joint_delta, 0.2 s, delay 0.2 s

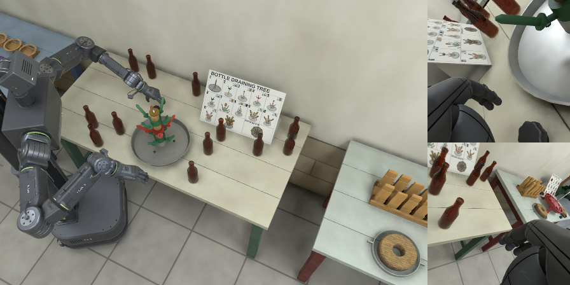R joints 137 86 -122 129 76 -72 44, 440 -330 348, 0 0 -100, 100 0 0, 81, tips 13 -10 103, 18 89 104, 3 90 105, -11 90 102, -24 88 86. L joints 57 61 -83 102 42 -42 30, 535 272 85, 7 16 -99, -91 42 0, 73, tips 13 3 104, 20 -81 105, 5 -85 105, -9 -34 55, -18 -33 50. Torso joints 708. Base. Camera 666 -1094 1727, 7 54 -84, 99 -16 -1

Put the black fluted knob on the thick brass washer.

L447465497438444551523486t500492500i501507500m500509500r500500499l500500500 B500500500
